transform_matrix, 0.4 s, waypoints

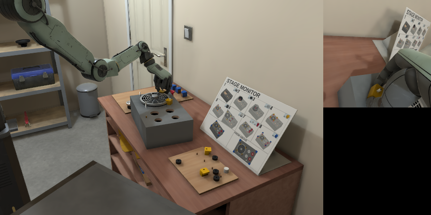R 724 141 141, 0 1 -100, 48 -88 -1, 15, tips 20 32 149, 20 79 150, 8 54 76, -13 51 67. Base. Camera -69 -1046 747, 49 75 -45, 83 -56 -2
matrix: 0.876 0.482 -0.003 0.724 0.482 -0.876 0.006 0.141 0.000 -0.007 -1.000 0.141; gripper: 0.015; thumb: 0.020 0.032 0.149; index: 0.020 0.079 0.150; middle: 0.008 0.054 0.076; ring: -0.013 0.051 0.067
base: 0.000 0.000 0.000

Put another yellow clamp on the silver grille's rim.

matrix: 0.872 0.490 -0.005 0.720 0.490 -0.872 0.006 0.133 -0.001 -0.007 -1.000 0.165; gripper: 0.025; thumb: 0.020 0.026 0.149; index: 0.019 0.086 0.150; middle: 0.008 0.053 0.082; ring: -0.013 0.050 0.073
